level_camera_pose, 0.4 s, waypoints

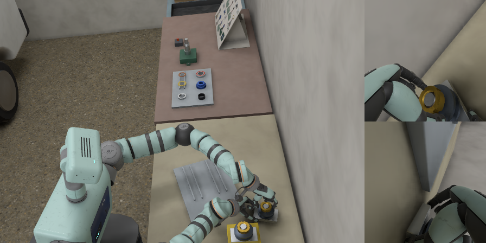R 129 1373 980, 77 60 -22, 27 0 96, 34, tips 13 8 105, 13 70 105, 6 38 53. L 159 1321 971, -1 100 0, -99 0 11, 31, tips 13 -10 104, 13 -70 105, 6 -36 59. Base. Camera 1383, -8 66 75, 99 12 0
R532843495577560478527500596034t500500500i500500500m500500500 L540830493499600500401500511031t500500500i500500500m500500500 B500500500

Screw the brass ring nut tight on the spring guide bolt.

R532843495577560478527500596019t503528495i503473494 L540830493499600500429499430031m500500503
